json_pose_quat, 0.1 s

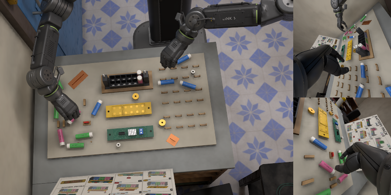R 559 -422 84, 15 -10 -98, 66 75 3, 13, tips 13 21 105, 13 58 105, 6 37 62, -8 34 56, -18 33 50. L 422 -50 152, 24 -5 -97, -52 83 -18, 10, tips 13 -23 105, 13 -56 106, 6 -35 60, -9 -33 55, -19 -34 48. Base. Camera 960 -101 1364, -32 -3 -95, 7 100 -6
{"right": {"position": [0.559, -0.422, 0.084], "rotation": [0.086, 0.352, 0.932, -0.019], "gripper": 0.013, "thumb": [0.013, 0.021, 0.105], "index": [0.013, 0.058, 0.105], "middle": [0.006, 0.037, 0.062], "ring": [-0.008, 0.034, 0.056], "little": [-0.018, 0.033, 0.050]}, "left": {"position": [0.422, -0.050, 0.152], "rotation": [0.110, -0.283, 0.951, -0.060], "gripper": 0.010, "thumb": [0.013, -0.023, 0.105], "index": [0.013, -0.056, 0.106], "middle": [0.006, -0.035, 0.060], "ring": [-0.009, -0.033, 0.055], "little": [-0.019, -0.034, 0.048]}, "base": [0.000, 0.000, 0.000]}

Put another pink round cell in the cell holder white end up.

{"right": {"position": [0.570, -0.444, 0.061], "rotation": [0.091, 0.340, 0.935, -0.032], "index": [0.012, 0.058, 0.105], "ring": [-0.008, 0.034, 0.055]}, "left": {"position": [0.423, -0.021, 0.144], "rotation": [0.079, -0.279, 0.954, -0.081], "index": [0.013, -0.055, 0.106], "middle": [0.006, -0.036, 0.062], "ring": [-0.009, -0.033, 0.056], "little": [-0.018, -0.033, 0.050]}}
